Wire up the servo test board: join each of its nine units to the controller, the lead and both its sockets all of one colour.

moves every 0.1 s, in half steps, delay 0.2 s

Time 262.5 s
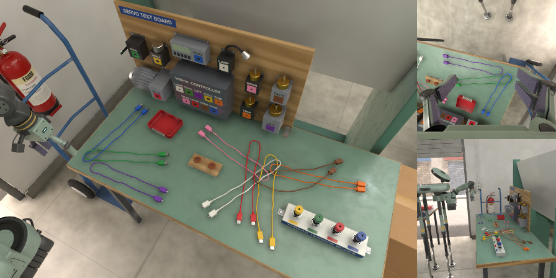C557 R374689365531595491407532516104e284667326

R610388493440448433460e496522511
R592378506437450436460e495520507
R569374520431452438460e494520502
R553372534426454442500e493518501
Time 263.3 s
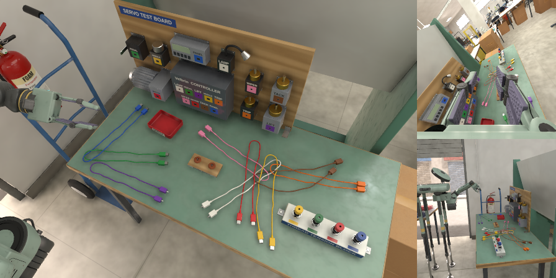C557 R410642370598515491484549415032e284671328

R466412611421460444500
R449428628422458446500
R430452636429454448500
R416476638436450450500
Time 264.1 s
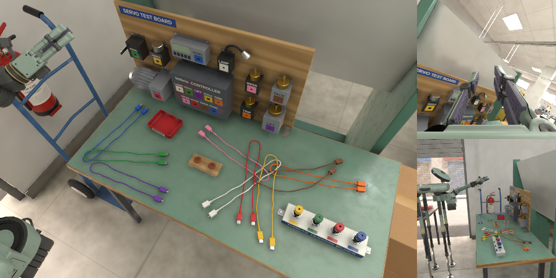C557 R384617424565471571538432437032e283664320

R387586581425456440500e497506503
R402600558424460439500e496528520
R417614532425464437500
R431614514432466442500
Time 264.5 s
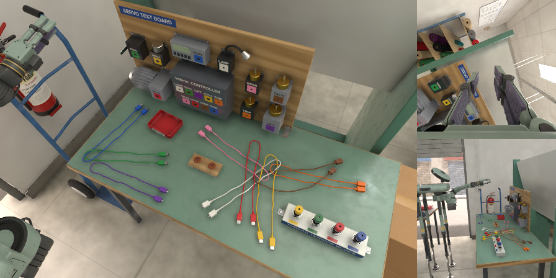C557 R363631440534492594517403485032e283666321

R459572504457476465500
R486526502
R498504501496498498500
hold
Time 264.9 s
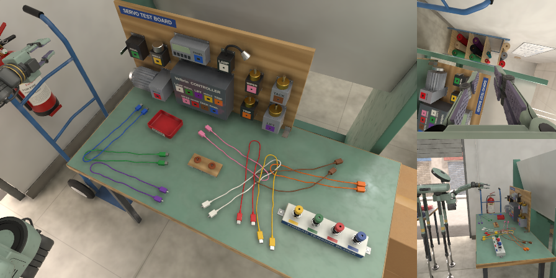C557 R351650443517521596483404524032e282668322

hold
R480556488471484478500e502492496
R457612474440466454500e500492494
R454630452427456449500e500492494
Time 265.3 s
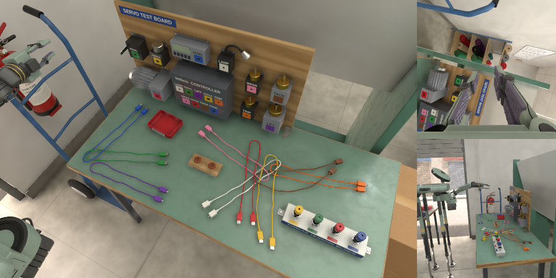C557 R349654442514529595475408532032e282667321

R463628432424454452500e502490496
R470624407420450455500e499510508
R477612390421450463500e499514511
R482596371417450471500e503494500
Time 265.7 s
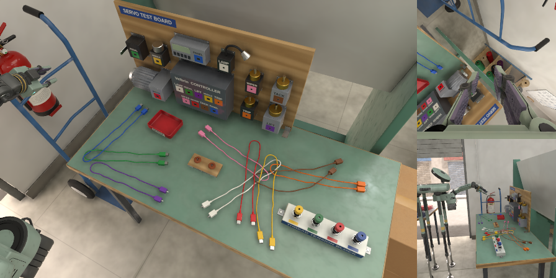C557 R341679431505567574436445554032e282667321

R486578357415450478500e505480493
R490550374429460487500e505480493
R492526407448472495500e506482495
R494510450470486496500
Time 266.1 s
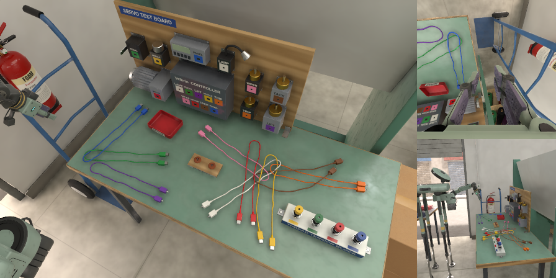C557 R338698403503597526411491544032e282665319

R500502484489496499500
hold
hold
hold
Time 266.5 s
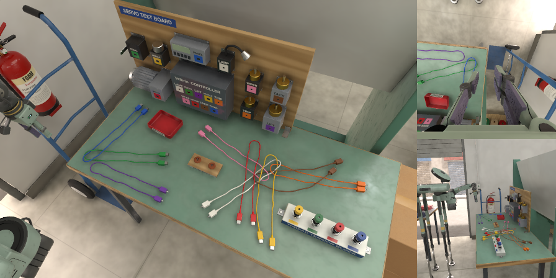C557 R337700394503600508407500536032e283664319

B501498500
B503493499
B505488498
B508483497
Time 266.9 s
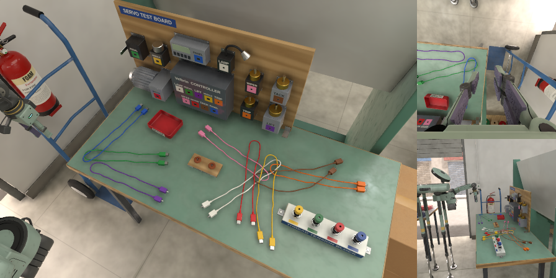C557 R338700394503600508407500537032e284664319

R500500500 B510479497
B512475497
B513472496
B514468495
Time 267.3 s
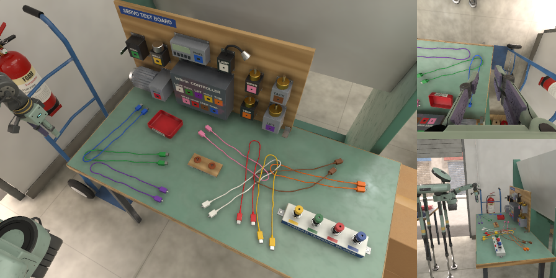C557 R347700394503600508407500537032e294664321

B516465494
B518462494
B518461494
B519459494
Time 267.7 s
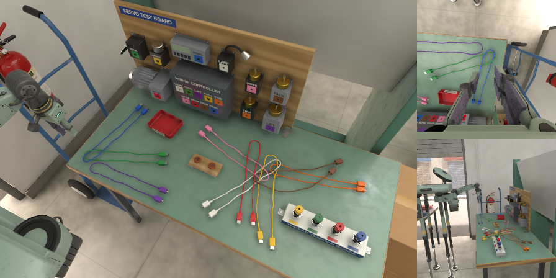C557 R369700395503600508408500539032e312664322

B519457494
B520456493
B520456493
B520457493
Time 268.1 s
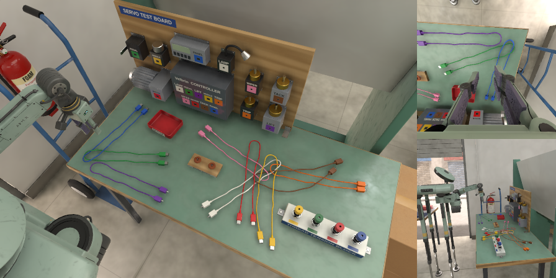C557 R389700396503600508409500541032e334664324

B519459494
B518460494
B517462495
B517464495
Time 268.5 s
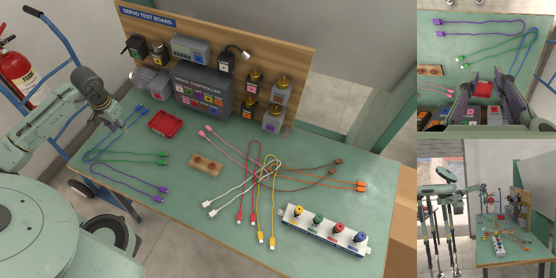C557 R412700396504600508409500542032e356664325

B515467495
B513471495
B512474496
B510479497
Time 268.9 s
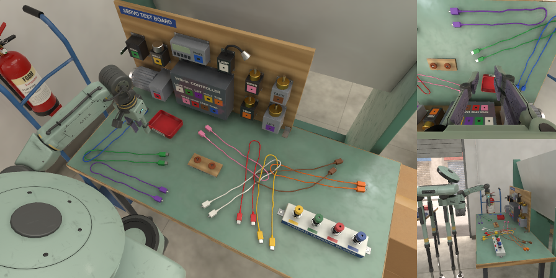C557 R433700395504600508410500544032e373664325

B508483498
B506488498
B504493499
B501497499
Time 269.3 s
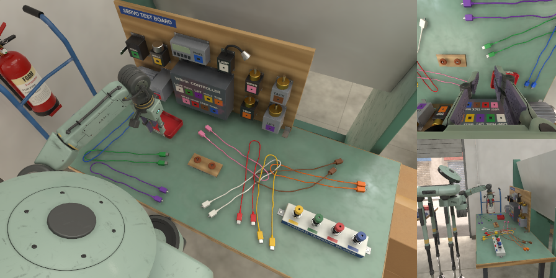C557 R442700395504600508410500545032e383664326

hold
hold
hold
hold
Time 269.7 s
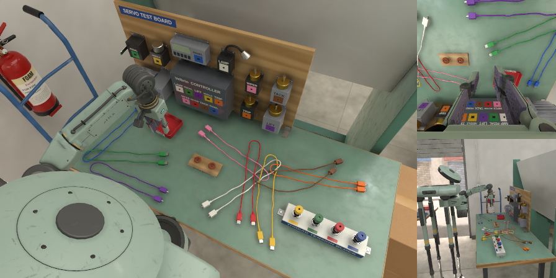C557 R444700395504600508411500545032e384664326

E508500
E531500
E558501
E573501
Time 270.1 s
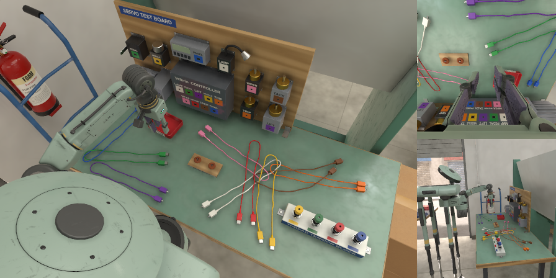C557 R444700395504600508411500545032e384664326

E565501
E541500
hold
hold
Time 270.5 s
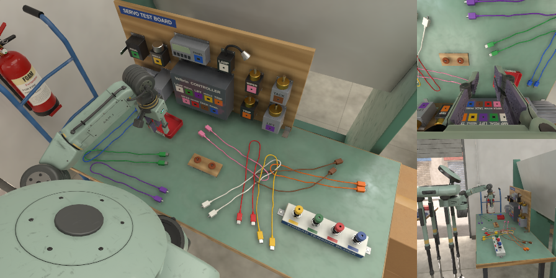C557 R444700395504600508411500545032e384664326

hold
hold
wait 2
R528502493500500500520
R558506487
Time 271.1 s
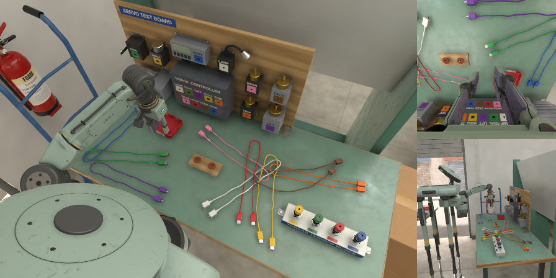C557 R444700395504600508411500545032e384664326

R591508481500506500500
R607510478502512499500e534510563
R621512473502516499500
R625512473502518499500
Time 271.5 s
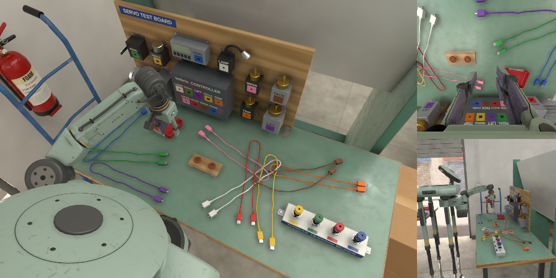C557 R459701392504600508412500547049e389664335

R625512473501522497500e563484563
R624514471501524497500e567504571
R627514472503526496500e577520582
R630514473503528496500e587514575
